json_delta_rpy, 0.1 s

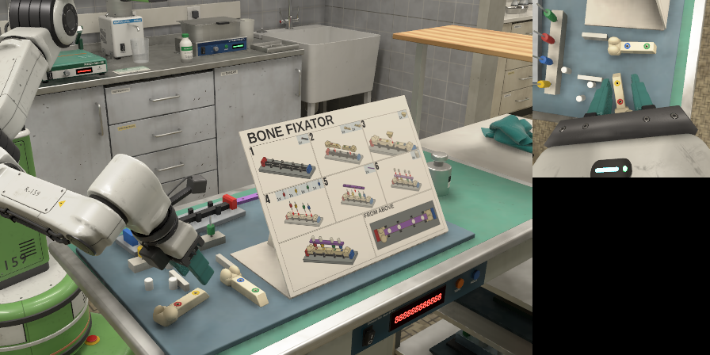R 859 -74 84, -3 54 -84, 100 8 1, 36. Base. Camera 1528 -622 599, -63 68 -38, 74 68 0

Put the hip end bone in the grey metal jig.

{"arm": {"position": {"x": -1.9, "y": -0.7, "z": -0.6}}}
